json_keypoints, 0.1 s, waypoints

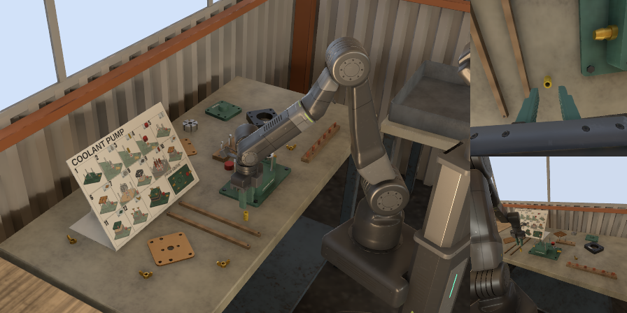R 358 273 72, 0 -1 -100, 26 -97 1, 30. Base. Camera -678 1226 1169, 63 -55 -55, -65 -76 1
{"arm": {"points": [358.5, 274.3, 192.2, 351.6, 297.2, 72.0, 364.6, 249.4, 72.4]}, "base": [0.0, 0.0, 0.000]}

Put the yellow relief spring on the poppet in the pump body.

{"arm": {"points": [357.6, 273.8, 186.1, 350.6, 297.3, 66.1, 363.6, 249.4, 66.2]}, "base": [0.1, -0.1, 0.000]}
